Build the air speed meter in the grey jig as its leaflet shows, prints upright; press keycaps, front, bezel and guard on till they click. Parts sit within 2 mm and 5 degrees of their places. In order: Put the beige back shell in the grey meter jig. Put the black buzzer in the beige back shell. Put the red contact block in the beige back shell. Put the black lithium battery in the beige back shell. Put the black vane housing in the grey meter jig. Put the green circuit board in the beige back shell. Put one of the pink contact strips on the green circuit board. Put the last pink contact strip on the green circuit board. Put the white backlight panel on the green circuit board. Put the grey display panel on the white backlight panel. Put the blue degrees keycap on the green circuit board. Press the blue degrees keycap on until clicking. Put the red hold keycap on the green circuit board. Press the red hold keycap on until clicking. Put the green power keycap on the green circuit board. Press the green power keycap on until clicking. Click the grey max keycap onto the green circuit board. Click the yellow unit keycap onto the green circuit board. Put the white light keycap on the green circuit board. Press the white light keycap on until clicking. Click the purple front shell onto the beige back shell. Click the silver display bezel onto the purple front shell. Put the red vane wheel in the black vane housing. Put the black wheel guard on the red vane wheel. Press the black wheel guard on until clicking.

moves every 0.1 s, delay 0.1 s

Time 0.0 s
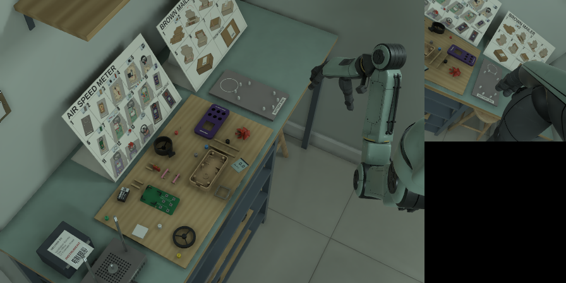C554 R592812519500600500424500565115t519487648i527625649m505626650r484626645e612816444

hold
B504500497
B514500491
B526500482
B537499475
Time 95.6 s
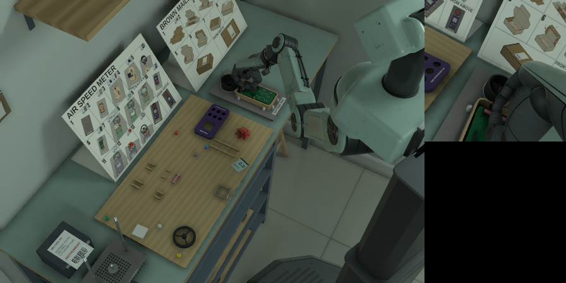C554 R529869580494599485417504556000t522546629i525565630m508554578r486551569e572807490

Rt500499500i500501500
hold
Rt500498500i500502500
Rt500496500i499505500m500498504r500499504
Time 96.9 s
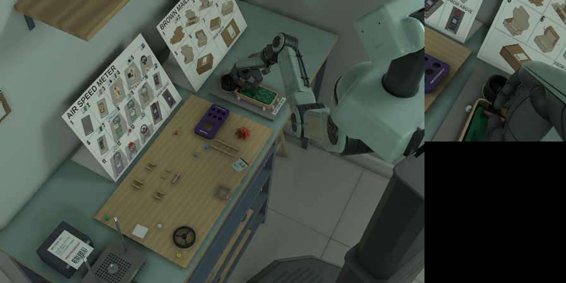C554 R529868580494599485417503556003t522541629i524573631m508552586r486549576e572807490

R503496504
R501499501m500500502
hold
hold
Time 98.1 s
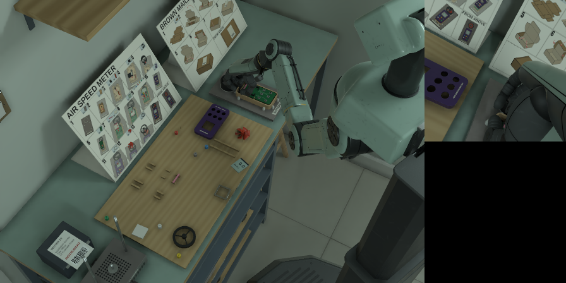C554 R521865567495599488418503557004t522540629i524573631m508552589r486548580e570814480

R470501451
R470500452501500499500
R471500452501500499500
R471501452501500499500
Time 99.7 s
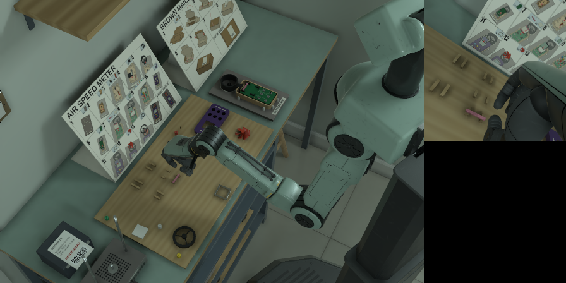C554 R471867486501600499420501560004t522540629i524573631m508552589r486548580e570830431

R498508497
R500502500
hold
hold
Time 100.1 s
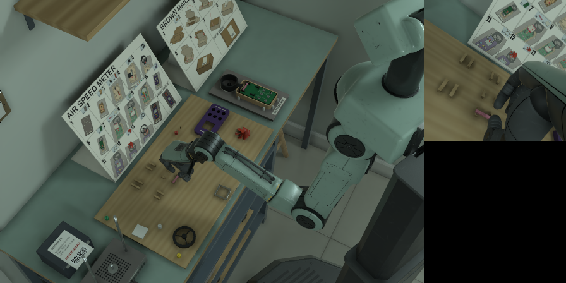C554 R470869485501600499420502560004t522540629i524573631m508552589r486548580e570830430

R497503497500500499500
R495506494499500498500
R496508495
R499508498
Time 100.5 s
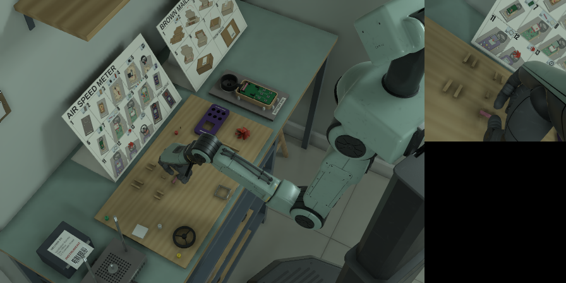C554 R469871483503600498420503560004t522540629i524573631m508552589r486548580e569830430

R500508500
R500507500
hold
hold
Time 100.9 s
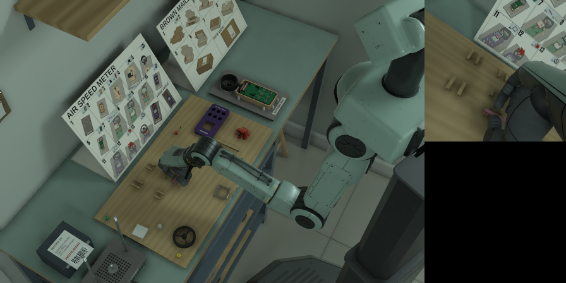C554 R469874483503600498420503560004t522540629i524573631m508552589r486548580e569830430

hold
Rt500504500i500496500
Rt500505500i500495500
Ri501495500
Rt501504500i501494500
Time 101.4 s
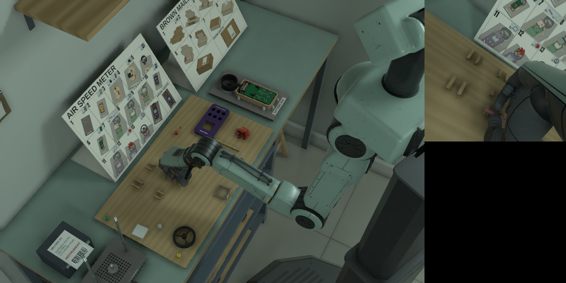C554 R469874483503600498420503560001t522542629i524571631m508552589r486548580e569830430

Ri501495500
Rt500503500i500495500
R500497500t500499500i500499500
R500493500t500502498i500497498m500500499r500501499
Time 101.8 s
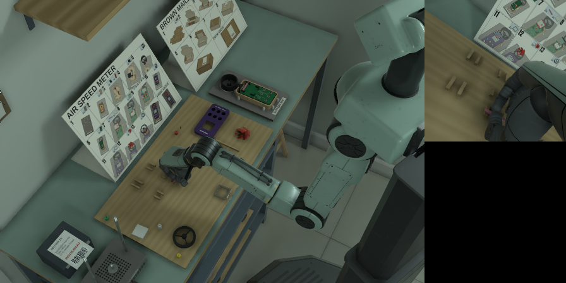C554 R469874483503600498420503560000t522546629i525565631m508552589r486548580e569830430

R503486504t501503498i501496497m500500496r500500496
R508478511
R517479523t501504498m500500496r500500496
R528488538499500500500m500500496r500500497
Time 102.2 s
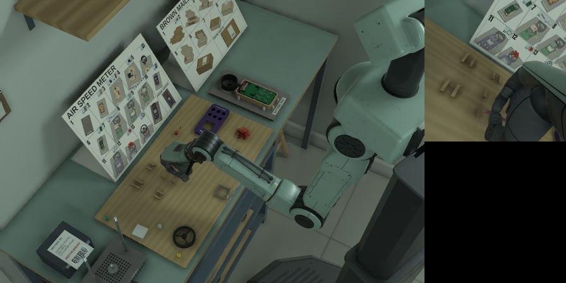C554 R470868485502600498420503560000t522545629i525564631m508552586r486548577e569830431

R536496547m500500496r500500497
R538499550499500501500m500500496r500501497
R537499550
R537500549499500500500m500501497r500501497
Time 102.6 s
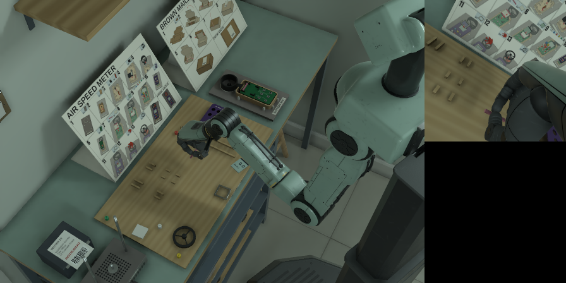C554 R483865501502600497420503559000t522546629i525564631m508552582r486548573e571830434

R537500549
R537500549500500500500
R537500549500500500500r500501499
R537500549
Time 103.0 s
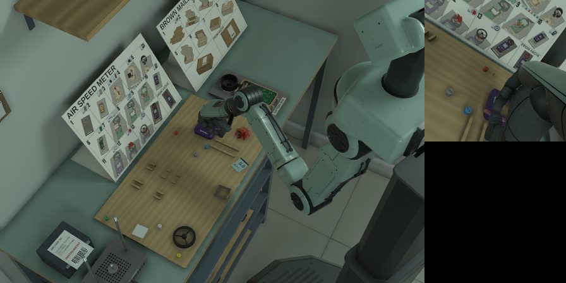C554 R502865526500600495419503559000t522546629i525564631m508553578r486550570e570829443

R537500549500501500500
R537500550499501500500
R537500550499500500500
R537499549
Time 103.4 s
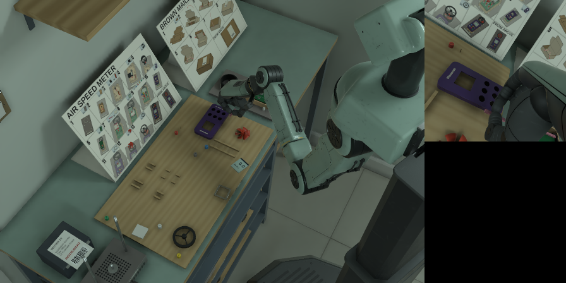C554 R518865548499600493419503559000t522546629i525564631m508553578r486551569e571825458

R534499545500500500500
R530499539
R523501530
R515503520
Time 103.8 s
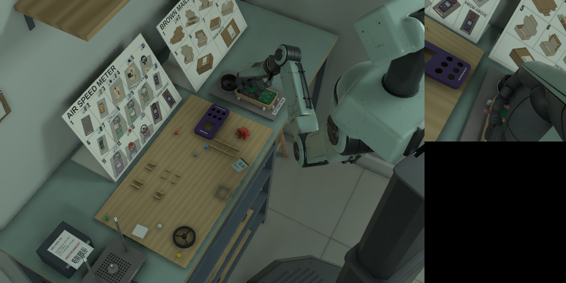C554 R532865566499600492419504559000t522546629i525564631m508553578r486551569e574818474

R508503511500500500500
R503501504
hold
hold
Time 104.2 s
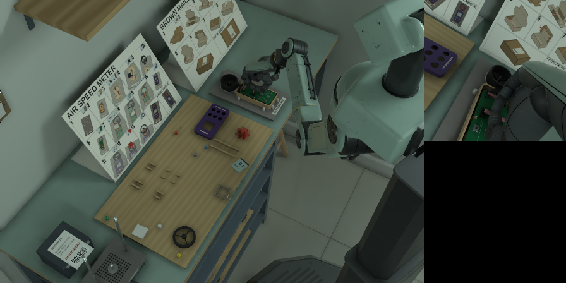C554 R538866574498600491419504559000t522546629i525564631m508553578r486551569e575814480

R500500500
R500501500
R500502500502500499500
R499504499503500498500
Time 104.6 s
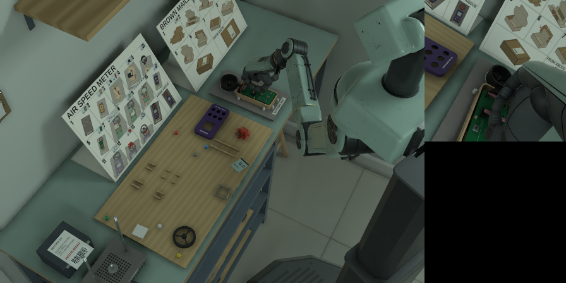C554 R538866574499600492419504559000t522546629i525564631m508553578r486551569e575814480

R499504499502500499500
R500503500501500500500
hold
hold
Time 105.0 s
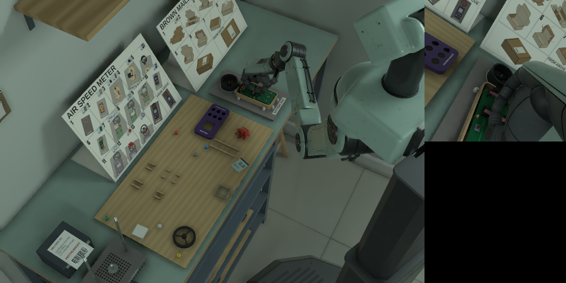C554 R538868574500600495419503559000t522546629i525564631m508553578r486551569e575816478

R499500500
hold
R500501499
hold
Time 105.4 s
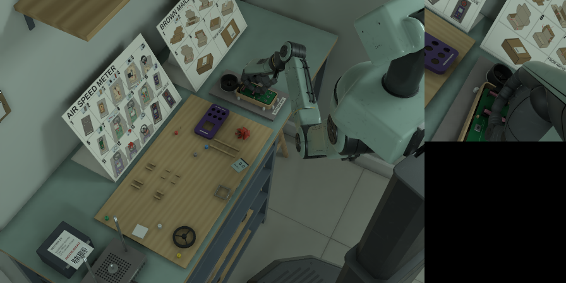C554 R538868574500600495419503559000t522546629i525564631m508553578r486551569e575816478

hold
R500500501
hold
R500500500
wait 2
R500501499500500499500
R501503499499501498500
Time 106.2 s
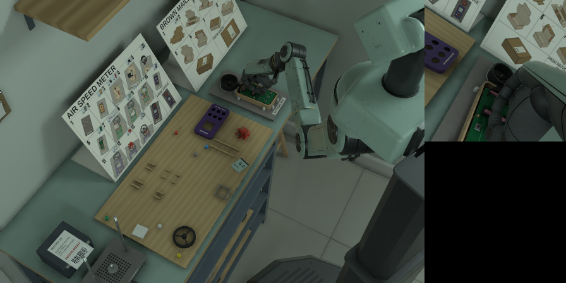C554 R538868574500600495419503559000t522546629i525564631m508553578r486551569e575816478

R500503499499501498500
R500502500
hold
hold
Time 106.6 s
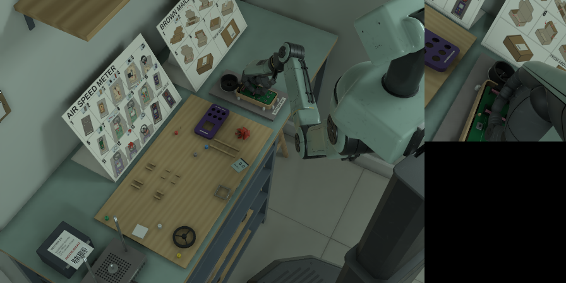C554 R538869574502600494420505559000t522546629i525564631m508553578r486551569e574816478

hold
Rt500502499i500498499
Rt500500499i500499500
Rt500499500i500501500
hold
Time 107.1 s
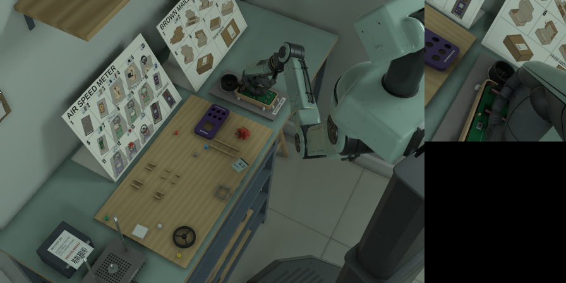C554 R538870574502600494420505559000t522545629i525564631m508553578r486551569e574816478

Rt500498500i500502500
Rt500495500i499506500m500499505r500499505
Ri499507499m500500507r500499506
Rt500498500m500500507r500498507
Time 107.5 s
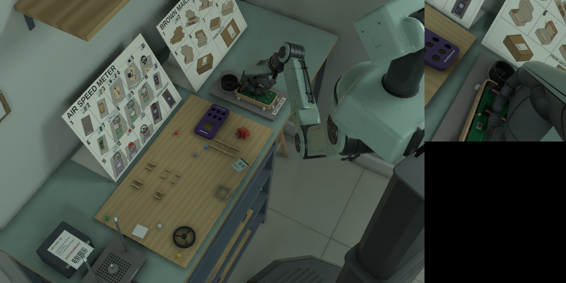C554 R538870574502600494420505559000t522543629i525567631m508553579r486550570e574816478

Ri500502500m500500506r500499505
Rr500499504
R500498500
R500495500m500500501
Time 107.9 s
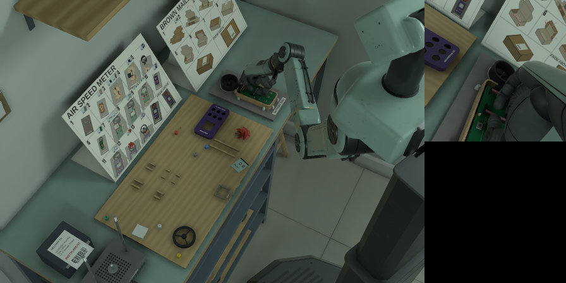C554 R538869574502600494420505559002t522541629i524572631m508552588r486548579e574816478

R501493501
R502492503
R503494504
hold
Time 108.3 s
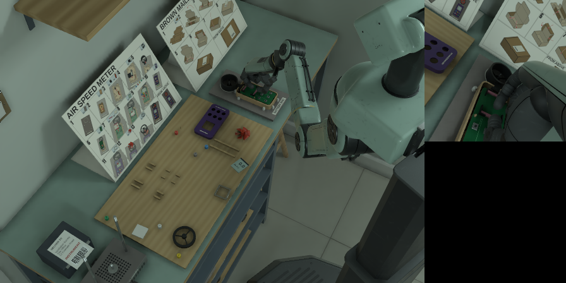C554 R539867574502600494420505559002t522541629i524572631m508552589r486548579e574815479

hold
hold
R495497492t500498500i499502500
R488495483t500495500i499505500
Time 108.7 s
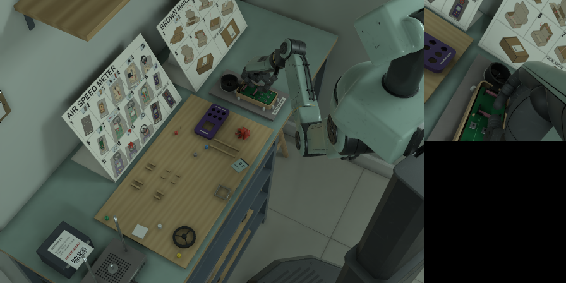C554 R539866575502600494420505559002t522541629i524572631m508552589r486548579e575815479

R481497473500499500500t500492500i499508499
R475499465t500490501i499510500
R471501458500498500500t500489501i499510500
R468501454501498501500t500490502i499509500
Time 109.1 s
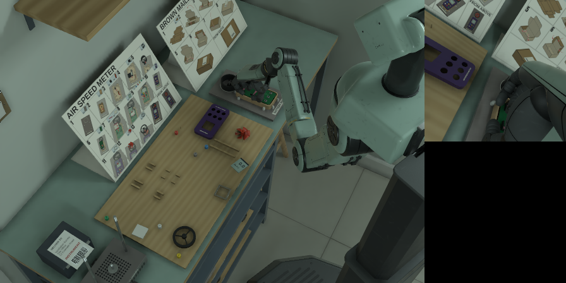C554 R530865561502600495419505559017t522531629i523582631m508552589r486548579e572820470

R467500452t500494500
R467500452500499500500t500497499
R468500452499498500500
R468501453499498501500
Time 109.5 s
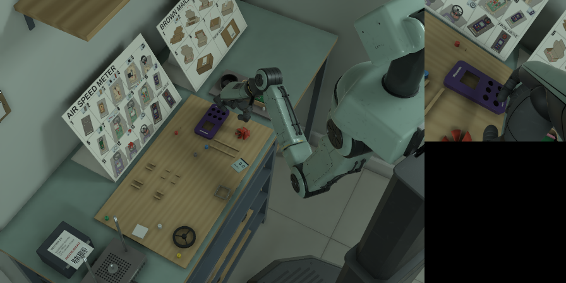C554 R515865540502600496418504557029t522523629i522589630m508552589r486548579e571826453

R467501453500498501500
R467500452
R468500453500498501500
R468500453500498501500
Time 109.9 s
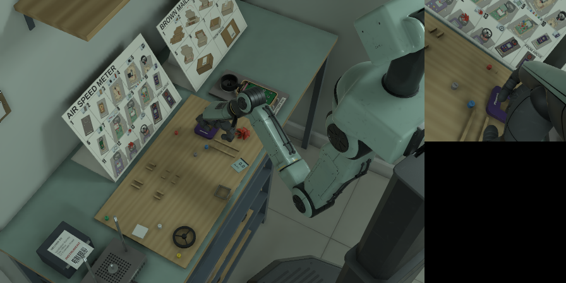C554 R502865522502600497417503555029t522523629i522589630m508552589r486548579e571829439

R467500453500498501500
R467500453
R467501452500498501500
R467500452
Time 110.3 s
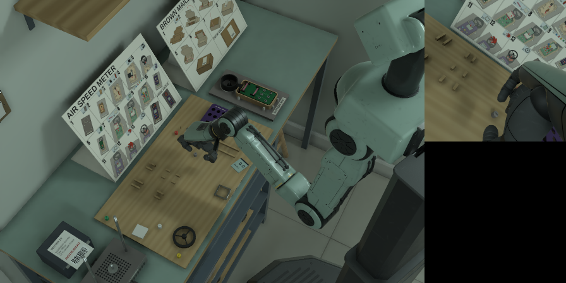C554 R485865498501600498415502553029t522523629i522590630m508552589r486548579e573830431

R468500453500498501500
R468500453
R467500453499498501500
R467500453
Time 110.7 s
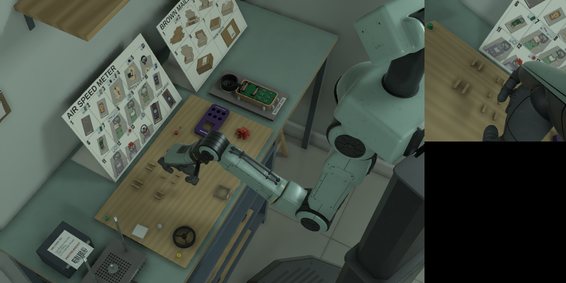C554 R471865476501600499414501551029t522523629i522590630m508552589r486548579e573831428

R468500453500498501500
R468500453
R467500453500498501500
R468501453
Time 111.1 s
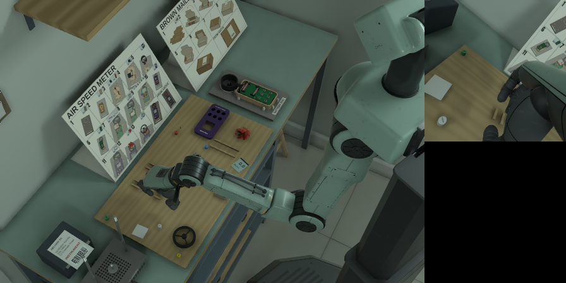C554 R458865458500600499413501549029t522523629i522590630m508552589r486548579e567830428

R472504459
R478508468500499500500
R486512481
R494513492499499501500
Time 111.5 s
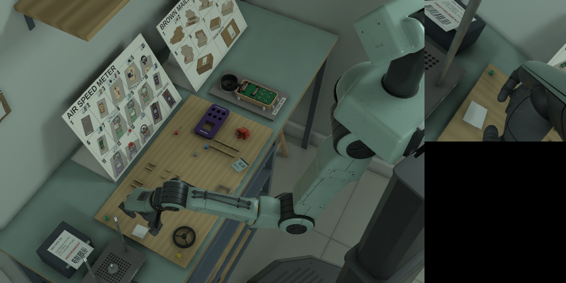C554 R444868439501600500412500548029t522523629i522590630m508552589r486548579e558828425

R499508498
R500503500
hold
hold
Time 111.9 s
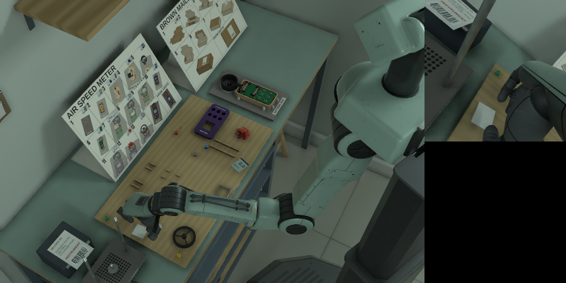C554 R444871438500600499412500547029t522523629i522590630m508552589r486548579e557828425

R499502496
R497506493
R498510495500500499500
R499511499
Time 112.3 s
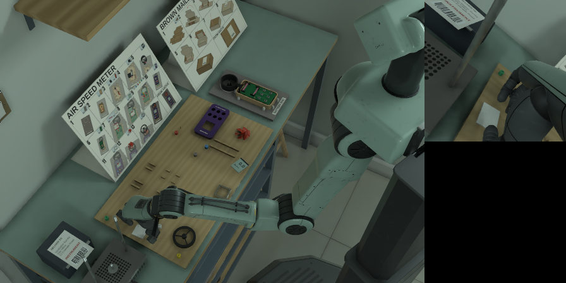C554 R443872436500600499412500547029t522523629i522590630m508552589r486548579e557828425

R500510500
R500507501
R500504500
R500501500
